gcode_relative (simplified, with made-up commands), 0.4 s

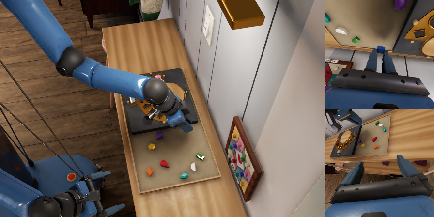R 497 -161 989, 49 66 -58, 64 -72 -28, 94. L 661 141 962, 44 17 -88, -37 93 -1, 18. Base. Camera 752 -556 1981, -15 58 -80, 97 25 0

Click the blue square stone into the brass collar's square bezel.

T2 G91 G1 X-87.7 Y40.1 Z2.1 A0.2 B-0.1 C-28.9 S0.0
